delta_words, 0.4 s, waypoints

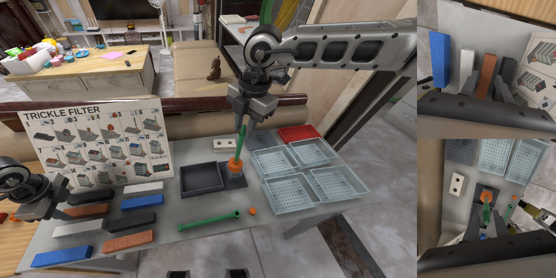R 98 303 312, 0 100 0, 63 0 -77, 30. L -426 494 162, 0 100 0, -15 0 99, 39. Base. Camera 1314, 0 74 67, 100 0 0

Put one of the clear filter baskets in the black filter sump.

R right 13 up 42 near 9 cw 2 L right 0
